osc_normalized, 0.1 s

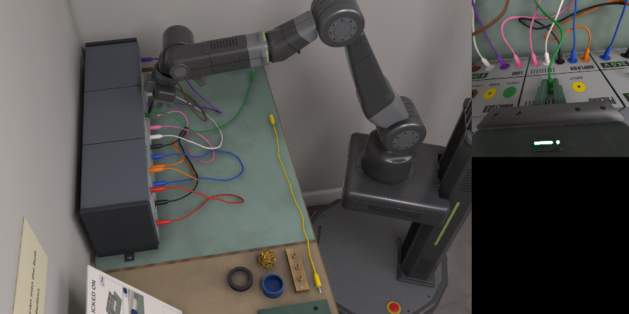R 704 164 148, 36 15 -92, -38 93 0, 11. Base. Camera 263 1071 1130, 15 -63 -77, -97 -22 -1

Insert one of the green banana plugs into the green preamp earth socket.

[-0.004, -0.001, -0.003, 0.000, 0.000, 0.000, 0.63, 0.003, 0.001, 0.000]
